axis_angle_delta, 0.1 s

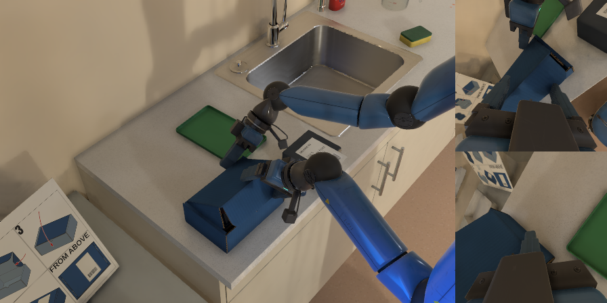R 677 -55 73, 35 63 -70, 53 -75 -40, 0. L 538 15 137, 68 -17 -71, -72 -33 -61, 85. Base. Camera 189 737 1049, 37 -60 -71, -87 -49 -3

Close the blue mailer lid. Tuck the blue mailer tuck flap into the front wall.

right position: -0.2 0.1 -0.3; rotation: -0.07 0.87 0.48 0.4
left position: 1.4 -0.4 -0.5; rotation: 0.24 0.97 0.00 3.2; gripper: 8.5
base: 0.0 0.0 0.0
